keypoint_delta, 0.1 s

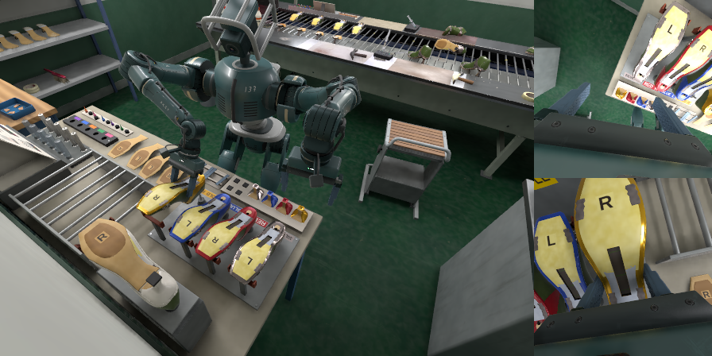R -272 663 573, -27 87 -41, -85 -1 53, 63. L 115 494 420, 0 100 0, -94 0 35, 110. Base. Camera 1620, 2 72 69, 100 -3 0

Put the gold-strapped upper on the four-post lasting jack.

R500504500491500506509500494 L500500501500499499500499499
